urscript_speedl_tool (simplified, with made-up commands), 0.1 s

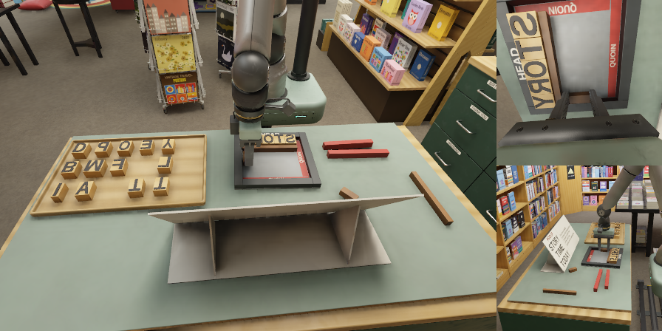R 11 460 511, 0 100 0, 4 0 -100, 39. Camera 498, 1 70 72, 100 -2 0

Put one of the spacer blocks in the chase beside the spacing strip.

speedl(in_tool([-0.015, -0.002, 0.004, 0.00, 0.00, 0.00]), a=5)
rq_move(186)
